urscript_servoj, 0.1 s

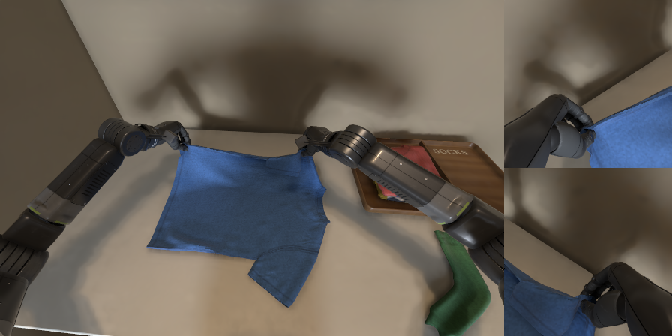R joints 67 34 -65 94 33 -57 57, 630 -100 874, 24 21 -95, 96 10 26, 0, tips 16 45 122, 22 59 126, 4 57 124, -12 52 122, -27 54 109. L joints 46 46 -32 94 47 -55 26, 621 278 874, 24 -20 -95, -96 7 -26, 0, tips 17 -47 121, 21 -59 126, 4 -54 124, -12 -51 122, -28 -53 109. Torso joints 241. Base. Head 6 41. Camera 121 9 1330, 68 7 -73, 10 -100 -1
servoj([1.1625, 0.6010, -1.1350, 1.6377, 0.5723, -0.9870, 0.9895]) # right
rq_move(255) # right
set_thumb([0.016, 0.045, 0.122]) # right
set_index([0.022, 0.059, 0.126]) # right
set_middle([0.004, 0.057, 0.124]) # right
set_ring([-0.012, 0.052, 0.122]) # right
set_little([-0.027, 0.054, 0.109]) # right
servoj([0.7996, 0.7981, -0.5600, 1.6370, 0.8118, -0.9648, 0.4513]) # left
rq_move(255) # left
set_thumb([0.017, -0.047, 0.121]) # left
set_index([0.021, -0.059, 0.126]) # left
set_middle([0.004, -0.054, 0.124]) # left
set_ring([-0.012, -0.051, 0.122]) # left
set_little([-0.028, -0.053, 0.109]) # left
set_torso([0.241])
set_base([0.000, 0.000, 0.0000])
set_head([0.0981, 0.7221])

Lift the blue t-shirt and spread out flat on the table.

servoj([1.1737, 0.6322, -1.1480, 1.7105, 0.5545, -1.0123, 1.0346]) # right
set_thumb([0.017, 0.061, 0.114]) # right
set_index([0.020, 0.043, 0.120]) # right
set_middle([0.005, 0.053, 0.122]) # right
set_ring([-0.012, 0.053, 0.122]) # right
servoj([0.7759, 0.8309, -0.5382, 1.7058, 0.8074, -0.9754, 0.4848]) # left
set_thumb([0.018, -0.062, 0.114]) # left
set_index([0.021, -0.043, 0.119]) # left
set_middle([0.004, -0.052, 0.123]) # left
set_head([0.0999, 0.7226])
